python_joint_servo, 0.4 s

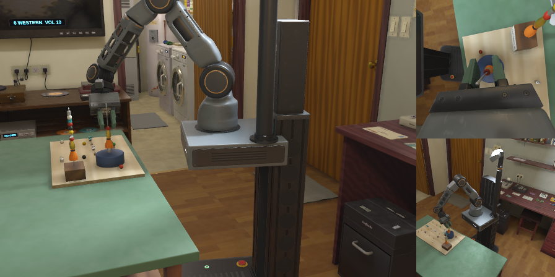R joints 14 28 116 42 64 36, 427 24 150, -13 65 -75, 98 21 0, 27. Torso joints 519. Base. Camera 289 1415 516, -13 -95 -29, -99 14 0
arm.servo_j([0.246, 0.487, 2.031, 0.730, 1.119, 0.620])
arm.gripper.move(0.027)
torso.move(0.519)
base.move(0.000, 0.000, 0.000)

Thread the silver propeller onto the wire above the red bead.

arm.servo_j([0.343, 0.523, 1.930, 0.660, 1.202, 0.620])
